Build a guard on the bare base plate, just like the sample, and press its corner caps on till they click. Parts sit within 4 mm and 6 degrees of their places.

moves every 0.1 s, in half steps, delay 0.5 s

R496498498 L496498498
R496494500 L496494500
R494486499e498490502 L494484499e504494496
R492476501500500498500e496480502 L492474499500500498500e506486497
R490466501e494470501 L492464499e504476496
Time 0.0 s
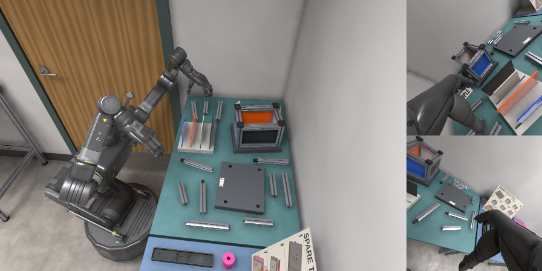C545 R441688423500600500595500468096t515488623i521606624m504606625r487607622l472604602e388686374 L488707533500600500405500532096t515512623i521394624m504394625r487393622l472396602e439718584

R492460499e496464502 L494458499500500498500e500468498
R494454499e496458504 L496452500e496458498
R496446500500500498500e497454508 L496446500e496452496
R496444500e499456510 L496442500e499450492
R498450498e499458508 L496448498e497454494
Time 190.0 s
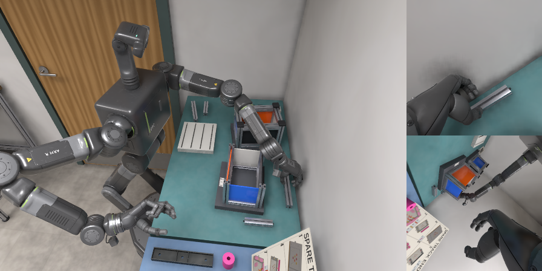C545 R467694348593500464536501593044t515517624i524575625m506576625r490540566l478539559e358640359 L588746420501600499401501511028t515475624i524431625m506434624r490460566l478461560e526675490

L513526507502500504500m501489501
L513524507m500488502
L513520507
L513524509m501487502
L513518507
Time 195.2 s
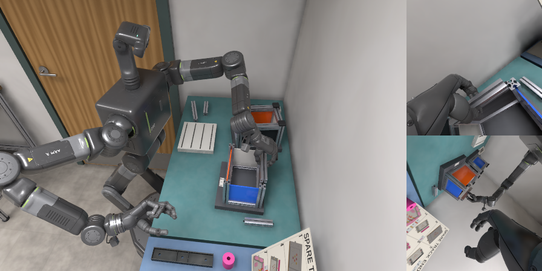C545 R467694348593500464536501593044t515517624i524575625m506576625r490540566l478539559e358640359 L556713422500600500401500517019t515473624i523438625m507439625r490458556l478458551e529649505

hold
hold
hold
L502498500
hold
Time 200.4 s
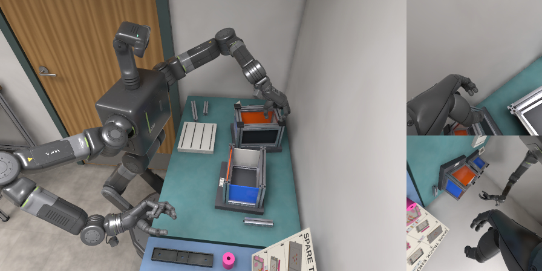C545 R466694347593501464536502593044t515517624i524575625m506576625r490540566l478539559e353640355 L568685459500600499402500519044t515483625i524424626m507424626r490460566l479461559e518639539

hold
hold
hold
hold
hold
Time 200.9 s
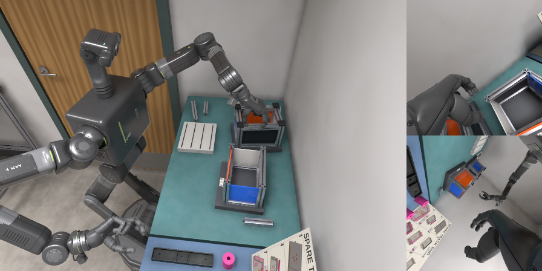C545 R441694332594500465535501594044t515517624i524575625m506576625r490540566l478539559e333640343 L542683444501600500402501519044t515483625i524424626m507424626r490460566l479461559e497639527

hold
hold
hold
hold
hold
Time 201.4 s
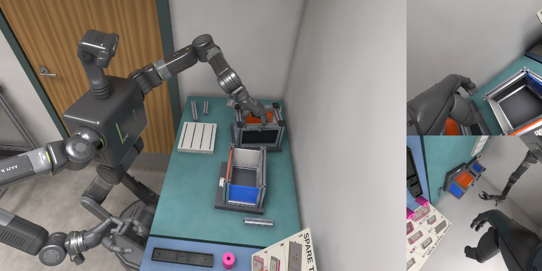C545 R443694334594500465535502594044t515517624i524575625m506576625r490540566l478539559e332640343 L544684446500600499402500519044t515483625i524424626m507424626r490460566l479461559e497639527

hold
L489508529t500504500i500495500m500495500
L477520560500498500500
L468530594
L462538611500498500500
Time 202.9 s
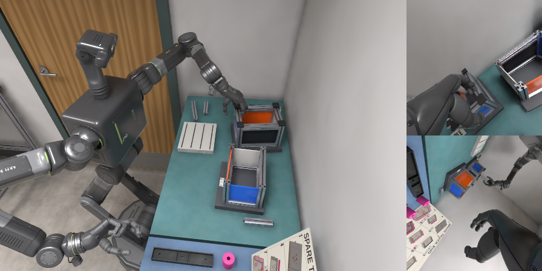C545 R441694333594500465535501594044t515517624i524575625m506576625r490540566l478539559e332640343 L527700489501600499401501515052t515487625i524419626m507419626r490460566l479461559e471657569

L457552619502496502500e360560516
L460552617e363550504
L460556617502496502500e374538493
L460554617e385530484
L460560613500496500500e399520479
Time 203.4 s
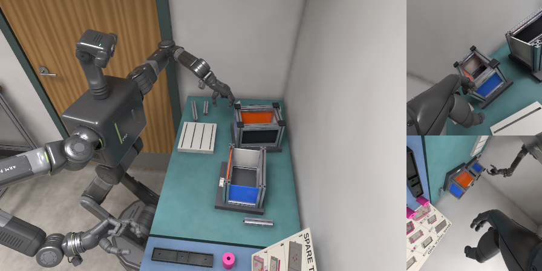C545 R441694333594500465535502594044t515517624i524575625m506576625r490540566l478539559e332640343 L514714523501600499401501512052t515487625i524419626m507419626r490460566l479461559e437673584

L460562609e412512478
L463566601e430508480
L470568588502498500500e453514482
L483568557
L494560526
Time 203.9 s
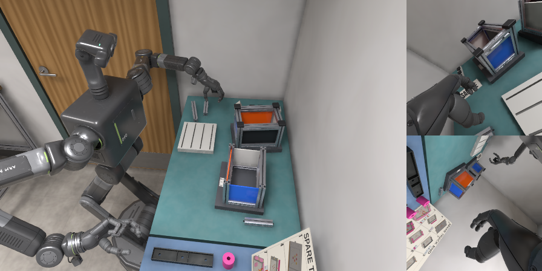C545 R441694333594500465535502594044t515517624i524575625m506576625r490540566l478539559e332640343 L503728552500600500400500509052t515487625i524419626m507419626r490460566l479461559e406683582

L499538506
hold
hold
hold
hold
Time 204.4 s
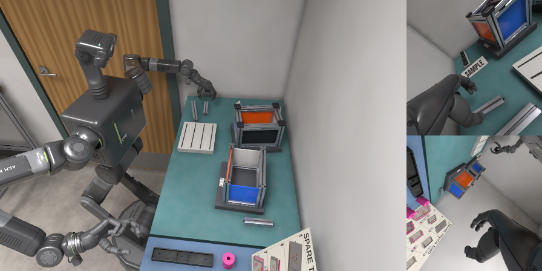C545 R441694333594500465535502594044t515517624i524575625m506576625r490540566l478539559e332640343 L496745571500600500400500507052t515487625i524419626m507419626r490460566l479461559e396686578

hold
L502500496
hold
hold
L502498498
hold
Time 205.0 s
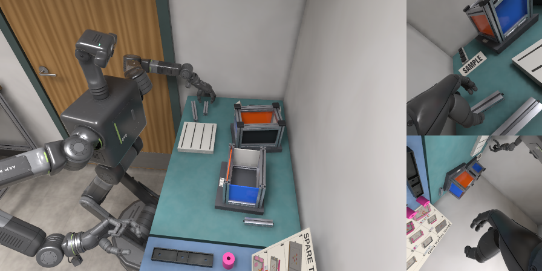C545 R441694333594500465535502594044t515517624i524575625m506576625r490540566l478539559e332640343 L496747571500600500400500507052t515487625i524419626m507419626r490460566l479461559e396686578

hold
L500520498t500494500i500505500m499506500
L500542498500498500500e500514496
L500552500t500494500i500505500m500506500e503522494
L502548500t500495500i500505500m500506500e503522494
L502536498t500495500i500506500m500506500
L502522498t500495500i500506500m500506500
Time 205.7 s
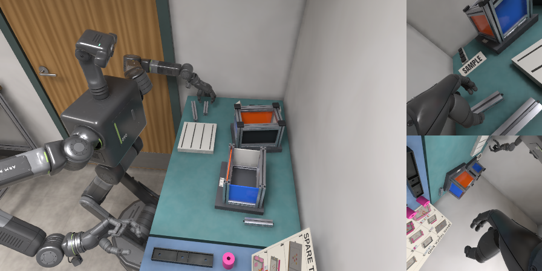C545 R441694333594500465535502593044t515517624i524575625m506576625r490540566l478539559e332640343 L496749571500600500400500507047t515484625i524421626m506422626r490460566l479461559e397686578

L502510498t500495500i500506500m500506500
Lt500494500i500506500m500506500
Lt500494500i500506500m500506500
Lt500494500i500506500m500506500
Lt500499499i500506499m500501499
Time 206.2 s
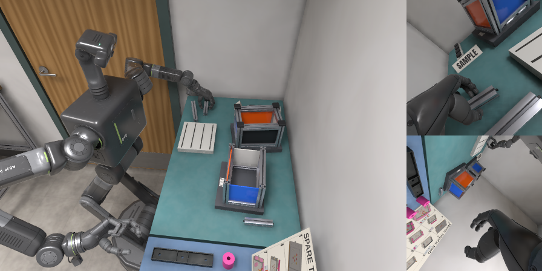C545 R441694333594500465535502593044t515517624i524575625m506576625r490540566l478539559e332640343 L496759571500600500400500507030t515476625i524430626m506432626r490460566l479461559e398690578

Lt500494498i499502499m500503498
Lt501485496i499505498m500506497r500500498l500499499
Lt502478493i498507497m500510496r500500497l501500497
Lt502477493i499510497m499511496l501499497
Lr500500497
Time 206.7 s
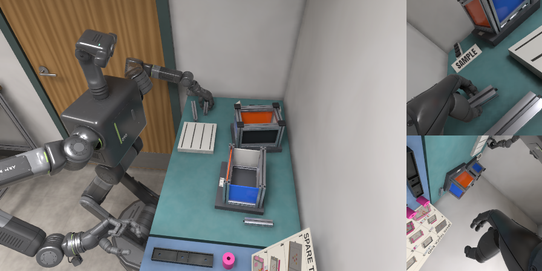C545 R441694333594500465535502593044t515517624i524575625m506576625r490540566l478539559e332640343 L496759571500600500400500507021t515473625i524437626m506437626r490460566l479461559e398690578

Lr500500497l501499498
Li498510497r500500497l500500498
L500494500r500500497l500500498
L500474500
L502446498r500499497l500499498
L504416496500506500500e490476503
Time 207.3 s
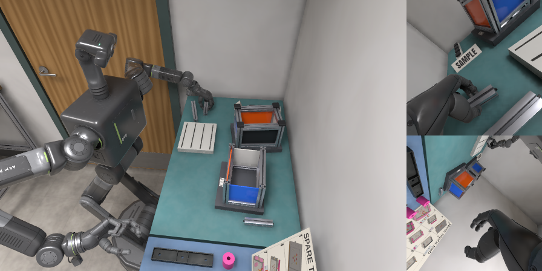C545 R441694333594500465535502593044t515517624i524575625m506576625r490540566l478539559e332640343 L496759571500600500400500507019t515471624i524437625m506437625r490460562l479460556e398690578

L505396494500512502500e490470505
L507380489500518500500r499499498l500499498e499470506
L510372477500522500500e507470509
L518376459500528500500e523476512
L523388442500534502500r500498499e545480516
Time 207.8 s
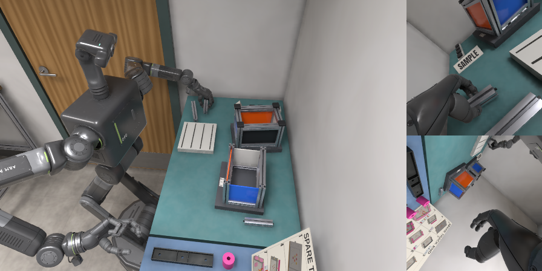C545 R441694333594500465535502593044t515517624i524575625m506576625r490540566l478539559e332640343 L496752571500600500400500507019t515471624i523437625m506437626r491460558l479460553e397687578

L533404423500538502500
L540420405500540500500
L544438393498542500500
L546448386498544500500
L546462384500544502500e610482506
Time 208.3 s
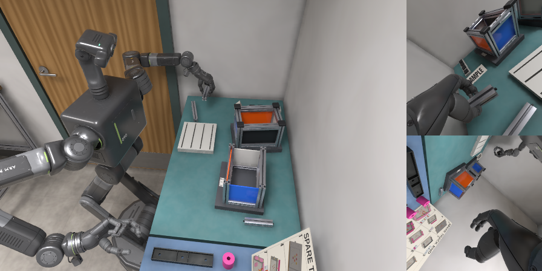C545 R441694333594500465535502593044t515517624i524575625m506576625r490540566l478539559e332640342 L499720563500600500404500529019t515471624i523437625m506437626r490458556l478458551e401680581

L547468382500542500500
L547474380500542500500
L549478378498542500500
L549484378498542500500
L549486376498544500500
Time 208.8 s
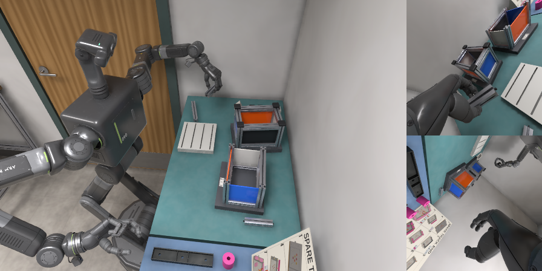C545 R441694333593500465535502593044t515517624i524575625m506576625r490540566l478539559e332640342 L510704537500600500422500562019t515471624i523437625m506437626r490457556l478458551e425674585

L547488376500544500500
L547490378500542500500
L549492376498540498500
L549496380498540498500e602472413
L549500378500540498500
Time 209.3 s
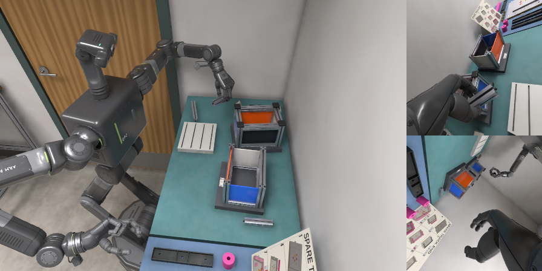C545 R442694333593500465535502593044t515517624i524575625m506576625r490540566l478539559e332640343 L520700509500600500447500585019t515471624i523437625m506437626r490457556l478458551e456665578

L549506380500538500500
L547516382498538500500
L544526391498536500500
L531542420500532498500
L519554449500524498500
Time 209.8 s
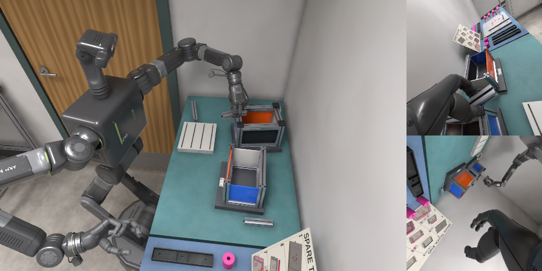C545 R442694333593500464535502593044t515517624i524575625m506576625r490540566l478539559e332640343 L534698475500600500485500599019t515471624i523437625m506437626r490457556l478458551e484658557

L510556481498514498500e512524473
L504544496498506500500e503516492
L502524504
hold
hold
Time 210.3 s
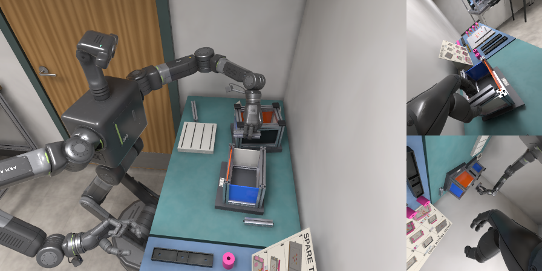C545 R442694332593500464536501593044t515517624i524575625m506576625r490540566l478539559e332640343 L543707450499600501514499599019t515471624i523437625m506437626r490457556l478458551e500661532

hold
Lt501479494
L500498502
L500498504
hold
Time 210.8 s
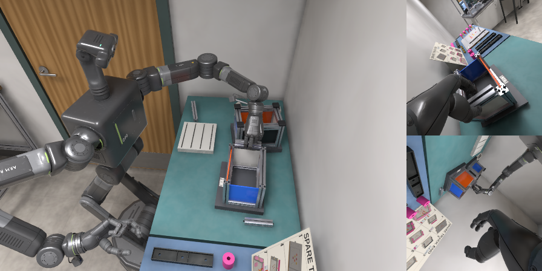C545 R442694333594500465535501593044t515517624i524575625m506576625r490540566l478539559e332640343 L543713450499600500517500599019t515471624i523437625m506437626r490457556l478458551e500664531

hold
hold
L500504502496500500500
L500510502494500497500
L500514502
L500512502498500500500
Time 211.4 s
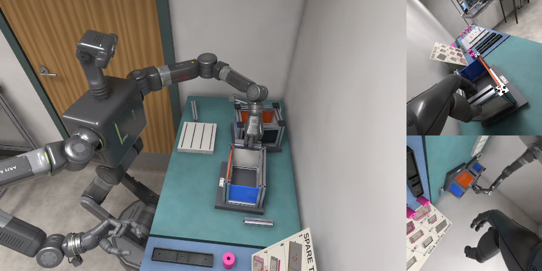C545 R442694333594500465535501593044t515517624i524575625m506576625r490540566l478539559e332640343 L543713450500600500517500599019t514471625i523437625m506437626r490457556l478458551e500664531

L500512500
L500510500
L500510500
L500508502
hold
L502502502
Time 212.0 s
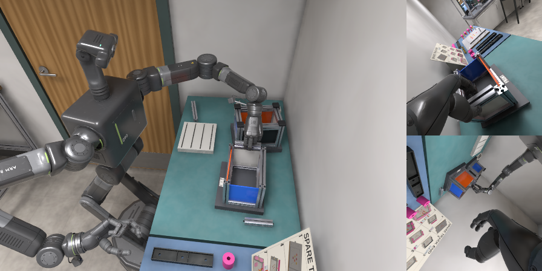C545 R442694333594500465535501593044t515517624i524575625m506576625r490540566l478539559e332640343 L543716450500600497517503599019t514471625i523437625m506437626r490457556l478458551e500666533

hold
hold
hold
L500502500
L500508500502500500500
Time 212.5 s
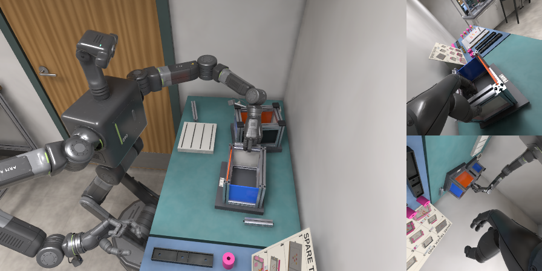C545 R442694333594500465535501593044t515517624i524575625m506576625r490540566l478539559e332640343 L543718450500600497517503599019t515471625i523437625m506437626r490457556l478458551e500667533

L500512500
L500510502
L500508502
L500506502
hold
hold
